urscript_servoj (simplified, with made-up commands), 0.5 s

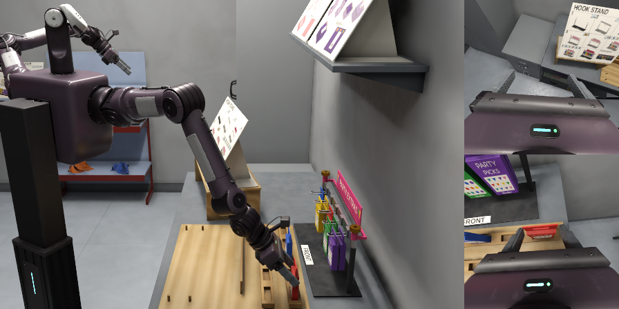R joints 41 111 -127 81 20 -6 141, 90 -804 91, 31 -56 -76, -88 -48 0, 74. L joints 143 58 -122 96 -53 31 97, 586 220 510, 48 -50 -72, -72 -69 0, 110. Torso joints 850. Base. Camera -929 -1208 827, 81 48 -33, 51 -86 0
right: servoj([0.7188, 1.9348, -2.2115, 1.4156, 0.3509, -0.1074, 2.4554])
right: rq_move(83)
left: servoj([2.4978, 1.0182, -2.1206, 1.6821, -0.9328, 0.5481, 1.6907])
left: rq_move(0)
set_torso([0.850])
set_base([0.000, 0.000, 0.0000])

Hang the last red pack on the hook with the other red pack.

right: servoj([0.7136, 1.9479, -2.1971, 1.4266, 0.3434, -0.1035, 2.4483])
right: rq_move(130)
set_base([0.000, 0.000, 0.0004])
